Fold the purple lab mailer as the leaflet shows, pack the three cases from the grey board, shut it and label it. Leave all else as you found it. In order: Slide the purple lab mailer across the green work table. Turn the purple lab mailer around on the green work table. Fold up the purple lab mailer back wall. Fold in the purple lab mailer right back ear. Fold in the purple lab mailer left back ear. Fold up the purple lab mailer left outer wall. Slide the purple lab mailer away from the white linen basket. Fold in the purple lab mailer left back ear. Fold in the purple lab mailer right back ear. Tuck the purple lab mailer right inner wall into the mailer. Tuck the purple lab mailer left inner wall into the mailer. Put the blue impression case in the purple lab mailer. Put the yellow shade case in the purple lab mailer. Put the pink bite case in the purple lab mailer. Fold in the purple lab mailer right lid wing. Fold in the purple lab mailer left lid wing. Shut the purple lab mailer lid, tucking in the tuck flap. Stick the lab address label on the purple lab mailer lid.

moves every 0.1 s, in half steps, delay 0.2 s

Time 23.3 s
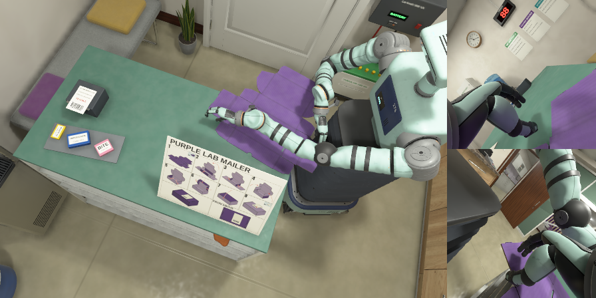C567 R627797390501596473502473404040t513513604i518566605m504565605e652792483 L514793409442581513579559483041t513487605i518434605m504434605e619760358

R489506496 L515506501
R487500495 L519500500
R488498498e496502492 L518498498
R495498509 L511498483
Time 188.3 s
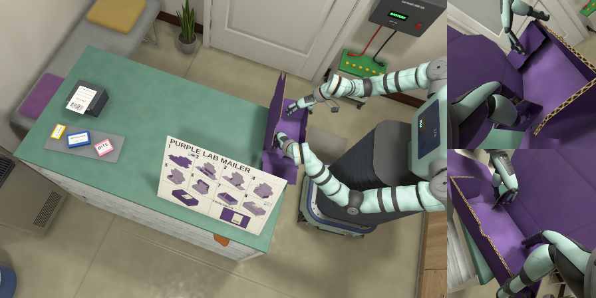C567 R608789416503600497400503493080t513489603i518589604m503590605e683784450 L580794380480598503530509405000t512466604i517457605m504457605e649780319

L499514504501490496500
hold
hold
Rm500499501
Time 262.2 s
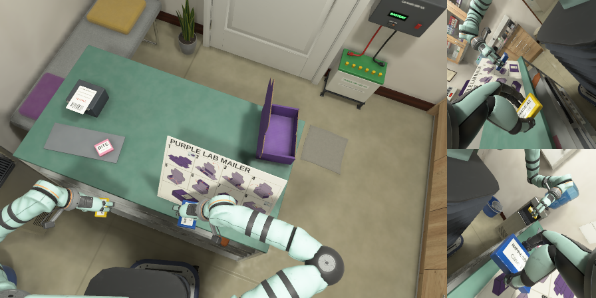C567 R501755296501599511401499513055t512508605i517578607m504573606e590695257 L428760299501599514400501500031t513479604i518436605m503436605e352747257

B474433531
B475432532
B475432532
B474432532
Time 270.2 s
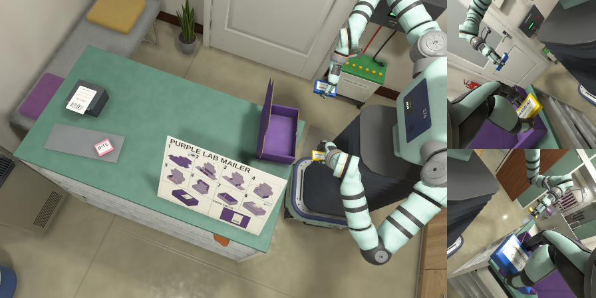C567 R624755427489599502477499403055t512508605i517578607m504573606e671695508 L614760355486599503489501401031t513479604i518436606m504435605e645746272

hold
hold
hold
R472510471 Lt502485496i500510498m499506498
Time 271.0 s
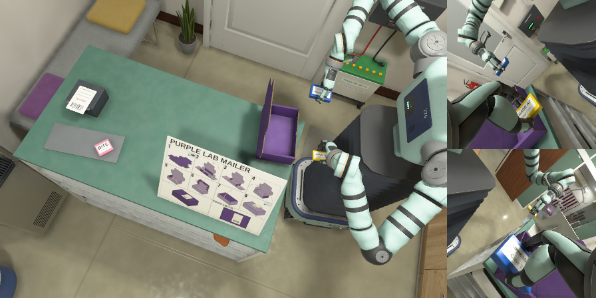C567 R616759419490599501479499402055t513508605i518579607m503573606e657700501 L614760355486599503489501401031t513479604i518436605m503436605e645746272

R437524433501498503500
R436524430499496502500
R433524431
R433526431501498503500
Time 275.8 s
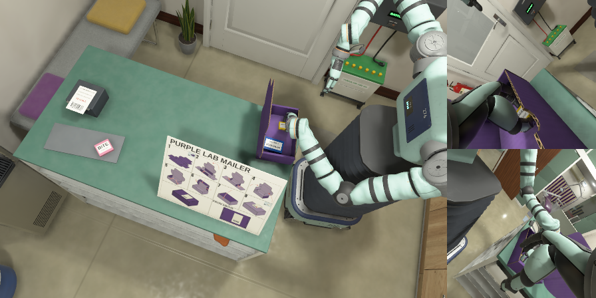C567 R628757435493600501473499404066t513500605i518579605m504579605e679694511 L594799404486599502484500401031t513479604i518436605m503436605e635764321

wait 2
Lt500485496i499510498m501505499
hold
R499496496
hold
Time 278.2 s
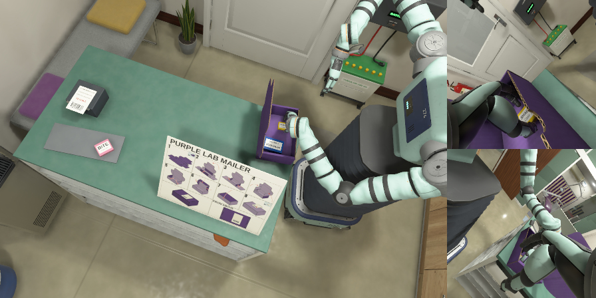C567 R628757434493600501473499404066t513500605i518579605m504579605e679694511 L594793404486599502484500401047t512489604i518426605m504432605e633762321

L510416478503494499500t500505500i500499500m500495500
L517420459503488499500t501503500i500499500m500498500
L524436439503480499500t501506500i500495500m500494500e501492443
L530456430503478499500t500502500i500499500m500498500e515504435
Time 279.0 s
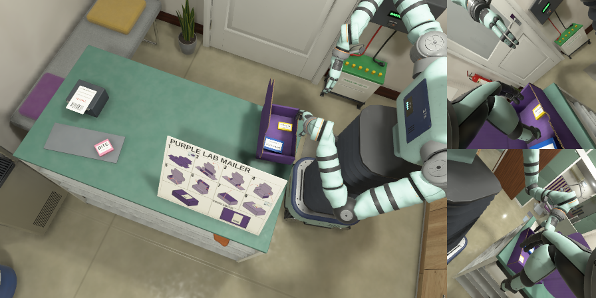C567 R628757434493600501473499404066t513500605i518579605m504579605e679694511 L600770390486599503500503400061t513497604i518424605m503424605e630757305

hold
L505496491500498500500t500502500i500498500m500498500
L519488458502486501500t500503500i500497500m500497500
L529480432503478499500
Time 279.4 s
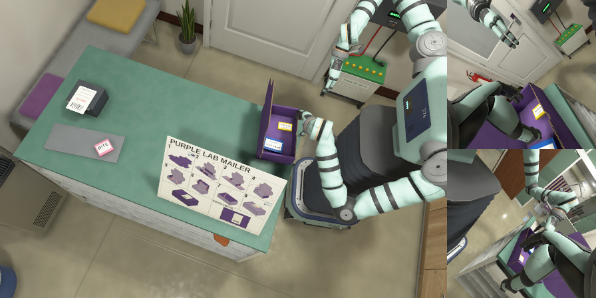C567 R628758435493600501473499404066t513500605i518579605m504579605e679694511 L600770390486599502501502400063t513498604i518423605m503423605e631756305

L523486449503484499500
L511492474t500502500i500499500m500498500
L517488459501488498500t500504500i500497500m500497500
L528482436503478499500t500503500e536498441
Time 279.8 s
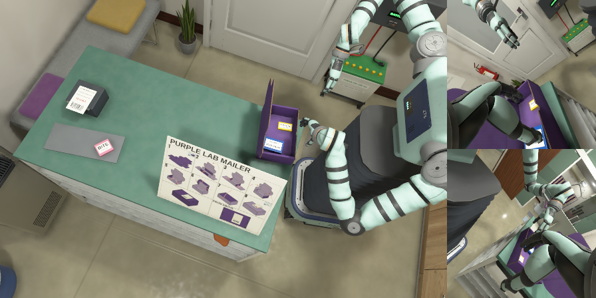C567 R628757434493600501473499404066t513500605i518579605m504579605e679694511 L605767380486599503512504401069t513501604i518420605m503420605e635756295

L523486453502484501500
L513492475500492500500t500501500i500499500m500498500
R503498499 L518488457501486498500t500503500i500497500m500497500
L528480436503478499500
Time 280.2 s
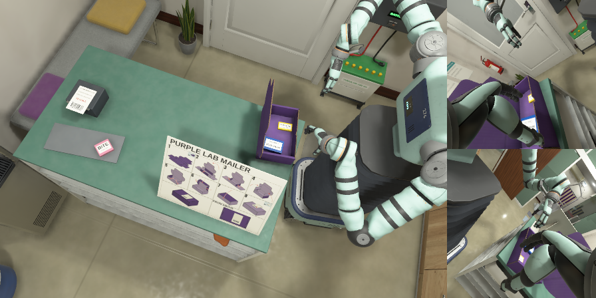C567 R628757434493600501473499404066t513500605i518579605m504579605e679694511 L609765370486599502524506403075t513504604i518417605m503417605e640756286

L523486453503484499500
L511494483
hold
L500498500
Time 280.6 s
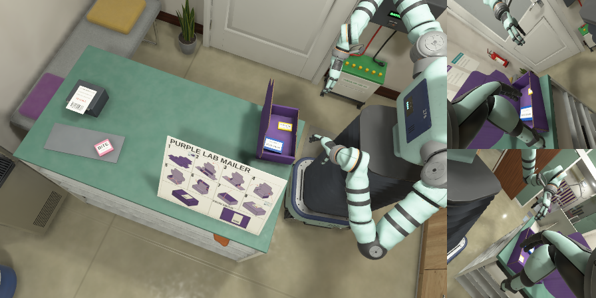C567 R628757434493600501473499404066t513500605i518579605m504579605e679694511 L613762361486599503534507406080t513507604i518414605m503415605e647754277

hold
hold
hold
hold
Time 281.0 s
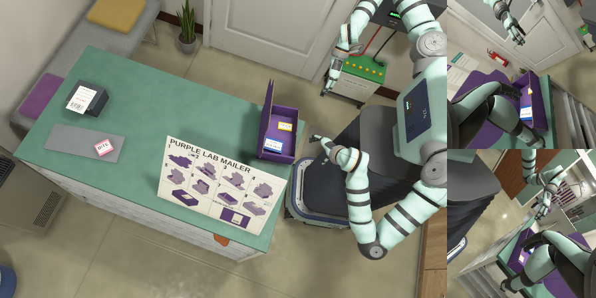C567 R628758434493600501473499404066t513500605i518579605m504579605e679694511 L613763361486599502534507406080t513507604i518414605m503415605e647753276

hold
L501498498
hold
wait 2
B499502498
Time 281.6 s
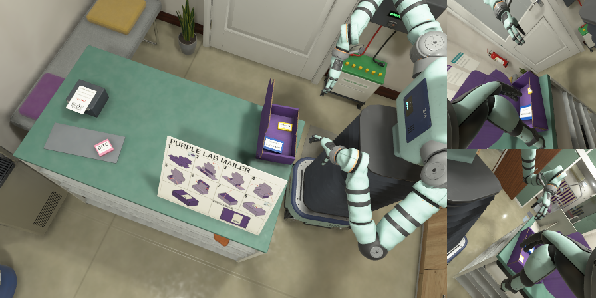C567 R628758434493600501473499404066t513500605i518579605m504579605e679694511 L613763361486599502534507406080t513507604i518414605m503415605e647753276

B498507496
B498513493
B497517489
B495522486
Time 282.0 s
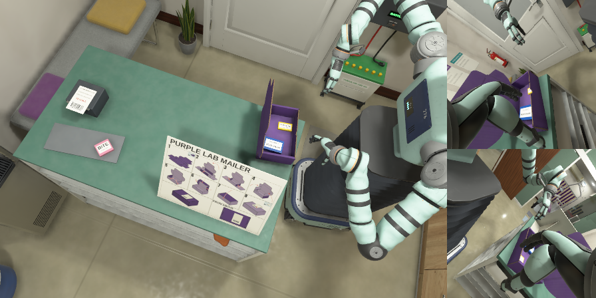C567 R629758433493600501472499404066t513500605i518579605m504579605e681694508 L613762360486599502533506406080t513507604i518414605m503415605e646753274

B494527484
B494532481
B493536478
B492540475
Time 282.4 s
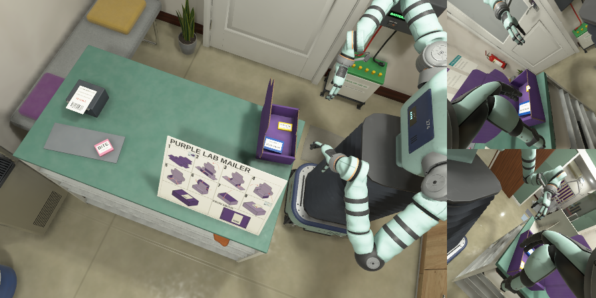C567 R632758424493600502467499406066t513500605i518579605m504579605e688694497 L612763352486599503528507404080t513507604i518414605m503415605e641753265

B491544472
B490548470
B490552468
B490556466
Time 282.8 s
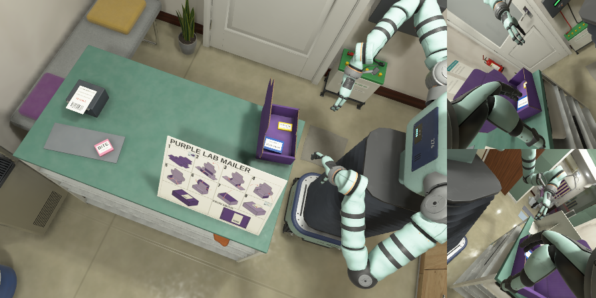C567 R638758408493600502458499409066t513500605i518579605m504579605e699694478 L611763338487599504518507402080t513507604i518414605m503415605e632753251

B489559465
B488561463
B488563461
B488566460
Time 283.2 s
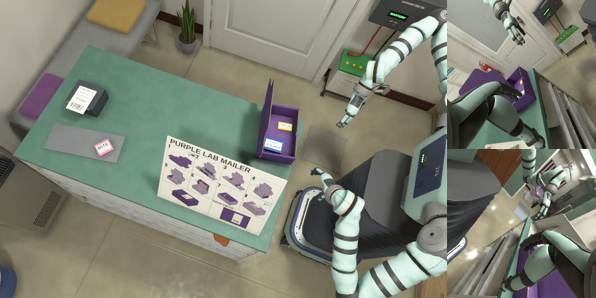C567 R641758391494600503449499414066t513500605i518579605m504579605e710694452 L607763323487599506509507401080t513507604i518414605m503415605e619753233

B487568458
B487569457
B487570457
B487571457
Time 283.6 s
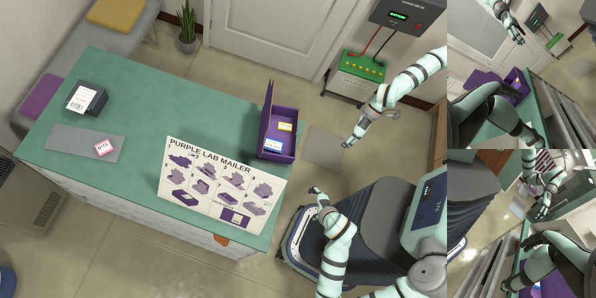C567 R644758368494600504438499421066t513500605i518579605m504579605e720694420 L602763306488599507496507400080t513507604i518414605m503415605e601753215

B487571457
B487571456
B488571457
B488570457
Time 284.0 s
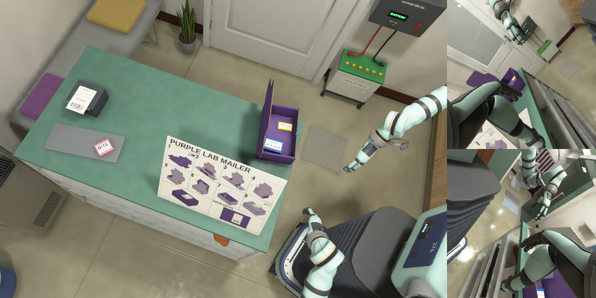C567 R642758341495600505427499432066t513500605i518579605m504579605e725694385 L591763286489599509481507402080t513507604i518414605m503415605e579753198

B487568458
B487568459
B488566460
B488563461
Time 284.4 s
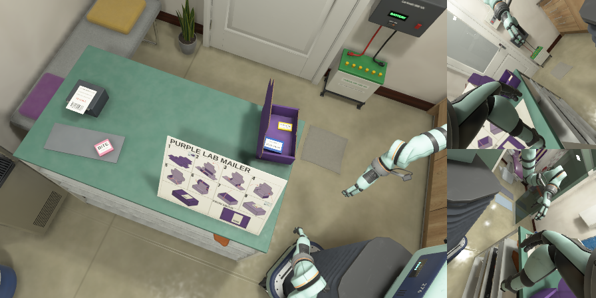C567 R638758321495600505420499441066t513500605i518579605m504579605e726694350 L581763272490599510469507405080t513507604i518414605m503415605e557753184

B489560463
B489558464
B489555466
B490552469
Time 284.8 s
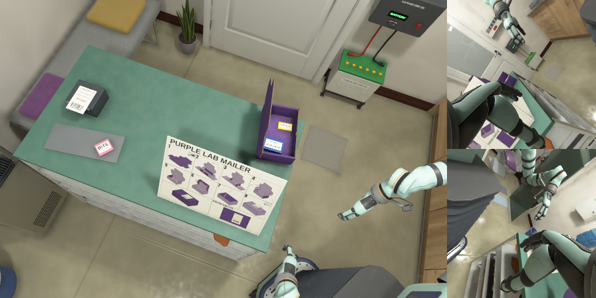C567 R632757301496600506413499450066t513500605i518579605m504579605e723694320 L570763259492599511458507409080t513507604i518414605m503415605e535753175

B491548471
B492544473
B492539475
B493535478
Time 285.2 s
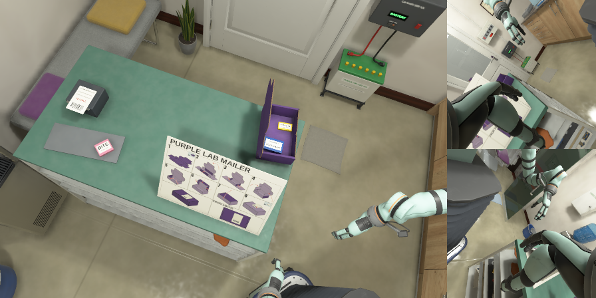C567 R625757284497600506409500460066t513500605i518579605m504579605e717694297 L558763249493599512449507414080t513507604i518414605m503415605e517753169

B494531481
B494526484
B495521487
B497517490
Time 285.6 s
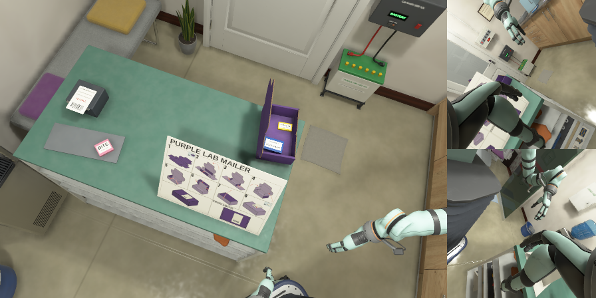C567 R621757276497600506407500464066t513500605i518579605m504579605e713694281 L553763244494599512445507417080t513507604i518414605m503415605e506753167

B498512493
B499506496
B500503498
B501504498
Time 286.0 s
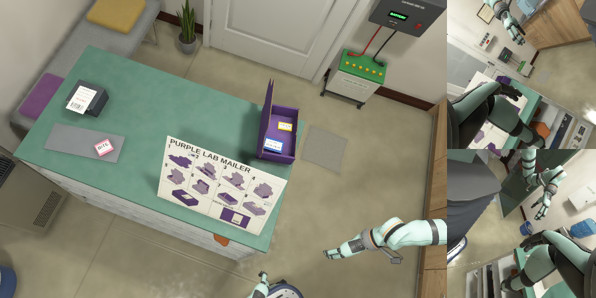C567 R618757272497600507406500467066t513500605i518579605m504579605e711694276 L549763242494599513443507418080t513507604i518414605m503415605e501753166

B504509495
B507515491
B509520488
B511526485
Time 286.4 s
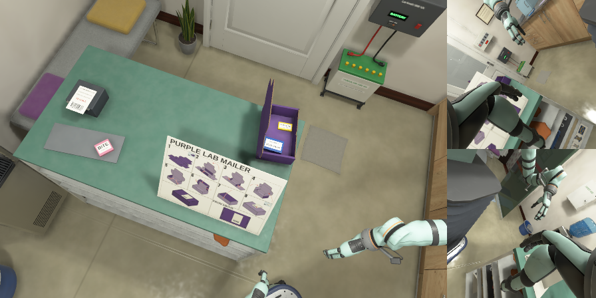C567 R617758272497600506405499468066t513500605i518579605m504579605e708694274 L548762244494599513442506419080t513507604i518414605m503415605e496753168

B513531481
B515536478
B517541476
B520545474
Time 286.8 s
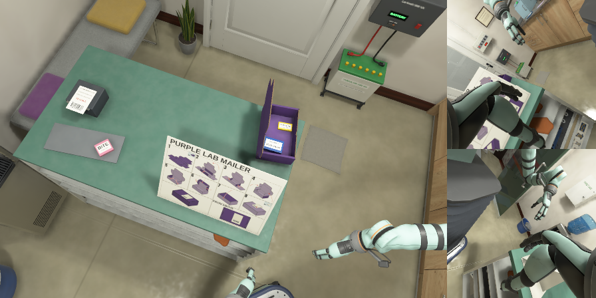C567 R607758271497600507404499474066t513500605i518579605m504579605e699694268 L536763246495599513437507422080t513507604i518414605m503415605e481753173

B522548471
B523552469
B524555467
B526558465
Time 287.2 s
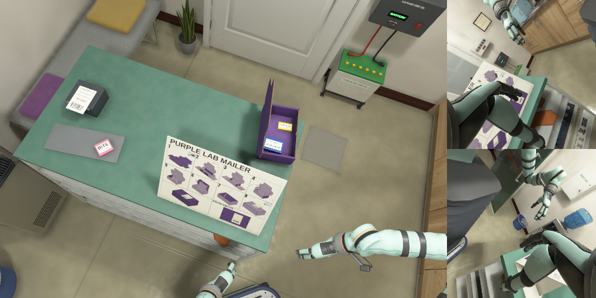C567 R592758271498600507402499482066t513500605i518579605m504579605e683694259 L519763253496599513431507428080t513507604i518414605m503415605e458753185

B527560464
B528562463
B529564462
B529565462
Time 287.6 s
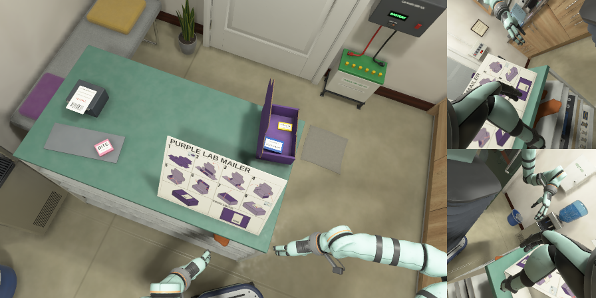C567 R573758273499600507400499493066t513500605i518579605m504579605e662694251 L498763262497599514423507437080t513507604i518414605m503415605e430753202

B529565461
B529565461
B529564462
B529564462
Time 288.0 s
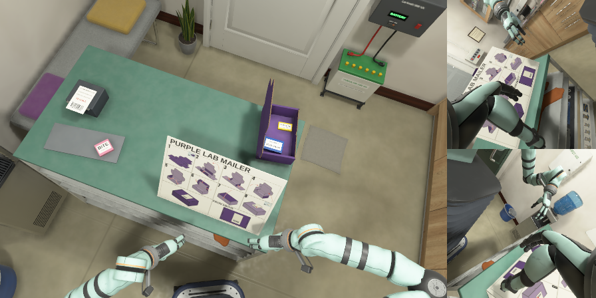C567 R552758277500600507400499506066t513500605i518579605m504579605e638694244 L477763276499599514416507446080t513507604i518414605m503415605e402753224

B528562463
B527560464
B526558465
B524555467
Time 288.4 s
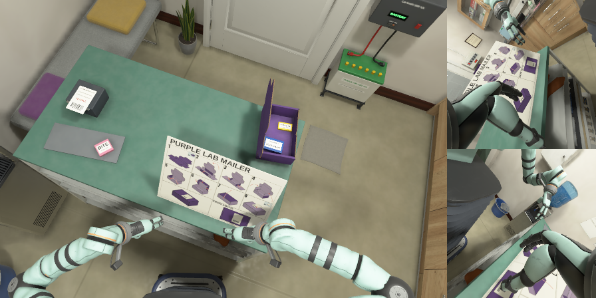C567 R533757283501600507401500517066t513500605i518579605m504579605e615694241 L458763291501599514410507457080t513507604i518414605m503415605e378753248

B523552469
B521548471
B519544474
B518540477
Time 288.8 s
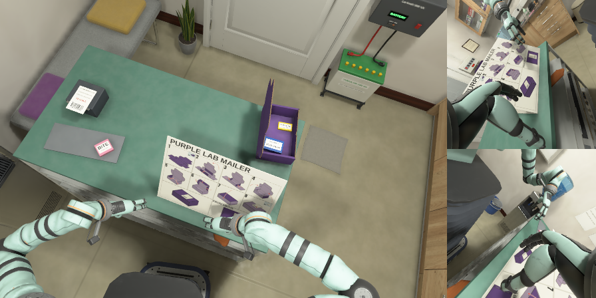C567 R518757290501600507404500527066t513500605i518579605m504579605e595694239 L444763305502599514406507466080t513507604i518414605m503415605e360753271

B516536479
B513531481
B511525484
B509520488
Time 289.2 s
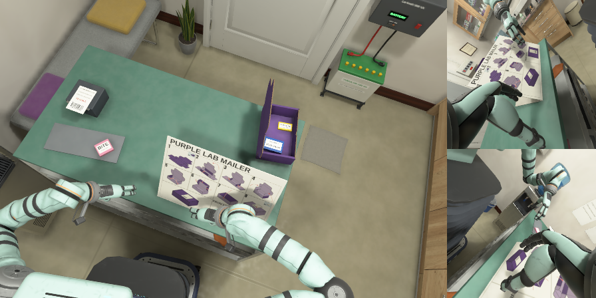C567 R507757297502600507406500534066t513500605i518579605m504579605e582694240 L435763317503599513404507473080t513507604i518414605m503415605e349753287

B506515492
B503510495
hold
hold
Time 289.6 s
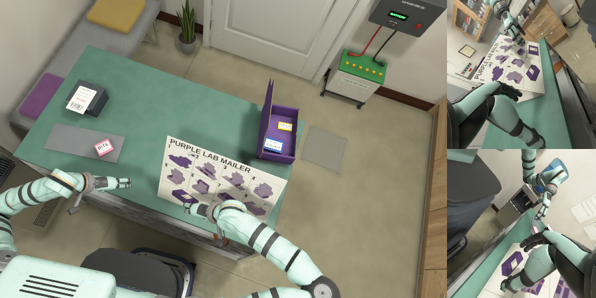C567 R503758299502600507407500536066t513500605i518579605m504579605e576694240 L432763321504599513403507475080t513507604i518414605m503415605e345753294

hold
hold
hold
hold
